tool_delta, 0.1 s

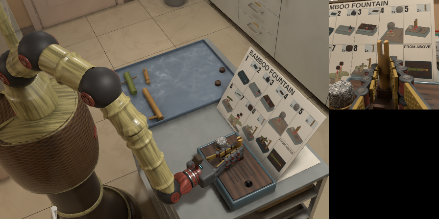R 127 1024 763, 83 5 56, 56 0 -83, 19. Base. Camera 1135, -8 72 69, 99 12 0

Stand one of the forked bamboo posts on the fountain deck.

R498499500500500500513 B500500500
